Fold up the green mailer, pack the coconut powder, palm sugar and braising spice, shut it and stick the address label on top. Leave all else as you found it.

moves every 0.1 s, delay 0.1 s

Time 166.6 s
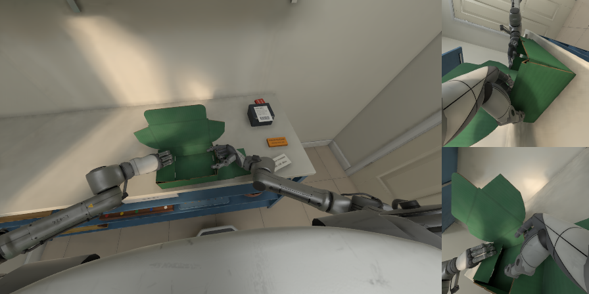C556 R490651336403509475476511597048t511507634i518595636m507547577r489544569e613626272 L435655334510573567405528484042t514478634i525417635m506424635r489422631e357597232 E492556

Ri498503499m500500501 L502506500502500506500t502473492
L503505499502500507500t501478493i499512498m500506499r500503500
Rt500497499r500500501 L502504500502499508500t499484495i499510498m500508499
Rm500500501 L502505500503499508500t499485496m500508499r500502500
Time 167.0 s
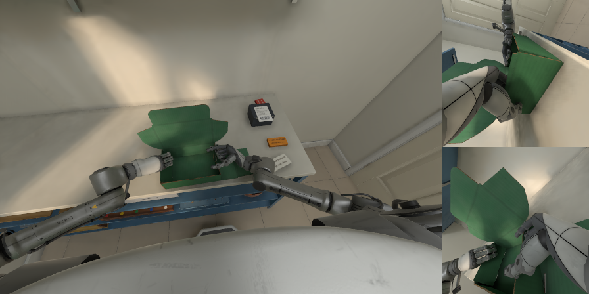C556 R490651336403509476476511597051t511505634i518597636m507547577r489544569e613626272 L435658335505572569403521485015t517461630i524429633m506431633r489426630e358599232 E492556

L501506500503499508500t499484495i499509498m500508498r500503500
L500507501502499508500t499483494i499509498m500508498
Ri498502499m500500501 L499508501502499508500t499482494i500509498m500508498r500502500
Rr500500501 L498509502502499509500t498482494i500509498r500502500
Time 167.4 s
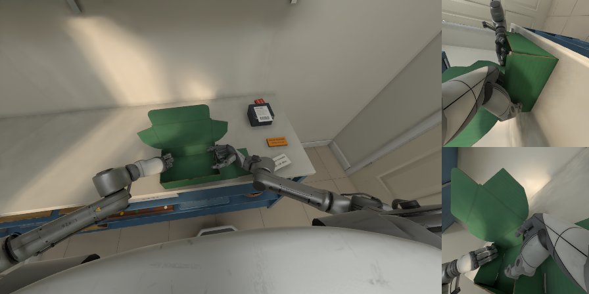C556 R490651336403509476476511597050t511506634i518597636m507547578r489544570e612626273 L434658335496569572402511484011t517460631i524432633m506434633r489429631e359601232 E492556

L497509502502499509500t498482493m500508497r500502500
R501504500i498503500 L496509502502500509500t498482493i499509498m499509497r500502500
L496510502502500508500t497483494m499509497r500502500
L495511503501499509500t497484494r500502500
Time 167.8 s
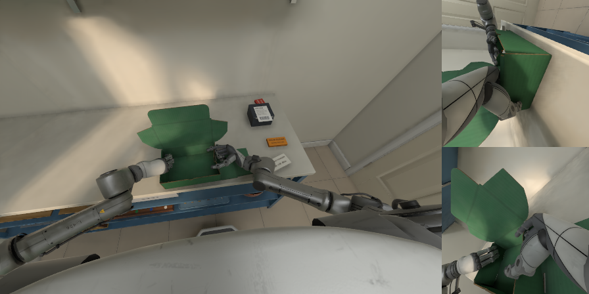C556 R490651336403509476476511597050t511506634i518597636m507547579r489544570e612626273 L433659335488566574401500484007t518458631i524434633m507435633r489431631e361604232 E492556

L494510503501499508500t496485494m500509497r500502500
L495508502501499506500t495486494i499509497r500502500
Lt495487495m500509497r500502500
Lt494487495r500502500
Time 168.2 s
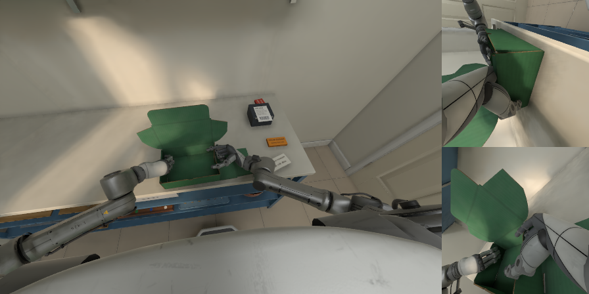C556 R490651336403509476476511597051t511505634i518597636m507547579r489544570e612626273 L432661336482562576402491484004t518455630i524434634m506436633r489434631e361605232 E492556

Lt494486494m500510496r500502499
Lt494486494r500502499
Lt493486494
Lt493486494i500509498
Lt492486494
Lt492486494m500511496
Lt492486494
Lt491486494i499508497m499510496
L497506501t491486494
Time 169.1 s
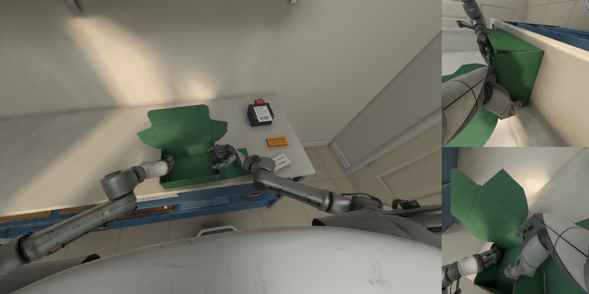C556 R490651336403509476476511597051t511505634i518597636m507547579r489544570e612626273 L433661336482562576402490484004t518456631i525435634m507437633r489436630e361605232 E492556

L500506500t490487495
L502506500t490486494i499507498m500510496
L503506500t490484493m500510496
L503505499t490482493
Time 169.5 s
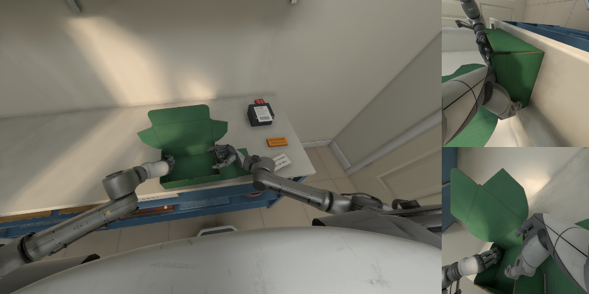C556 R490651336403509476477511597051t511505634i518597636m507547579r489544570e612626273 L434661336481562576402490484004t517458631i524437633m506439633r489437630e363606233 E492556

L502504499499499500500t490481492i500505499
Lt491480492i500504499
Lt491479491
Lt491482493i500502500
L501506499502500500500t492485495i501500500m500506498r500499501
